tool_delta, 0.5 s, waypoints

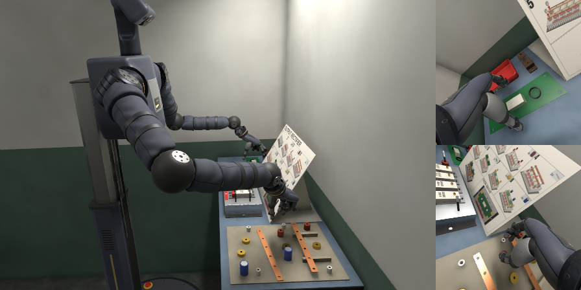R 181 542 856, -10 99 11, 76 1 65, 33, tips 15 23 125, 24 71 125, 7 71 125, -10 40 66, -21 39 60. L 175 576 1468, 0 100 0, -100 0 -1, 94, tips 15 8 124, 24 -101 125, 6 -101 125, -10 -40 66, -22 -39 60. Base. Camera 1475, -1 32 95, 100 4 0

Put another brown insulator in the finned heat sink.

R475496528500500500501t500499500i500500500m500501500r500500499l500500499 L500500500500500500499t500500500i500500500m500499500r500500499l500500500 B500500500
